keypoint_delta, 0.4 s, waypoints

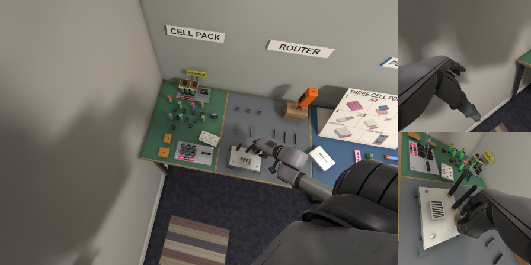R 283 895 247, 0 100 0, -57 0 82, 21, tips 15 29 124, 22 65 125, 5 65 126, -11 40 66, -27 38 59. L -243 691 -223, 1 96 30, 92 11 -37, 96, tips 15 12 123, 26 -105 124, 5 -106 125, -16 -106 122, -40 -102 103. Base. Camera 960, 0 93 36, 100 0 0

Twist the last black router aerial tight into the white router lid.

R500500500493499510507500490t500506500i500495500m500492500r500500500l500500500 L500500500 B500500500
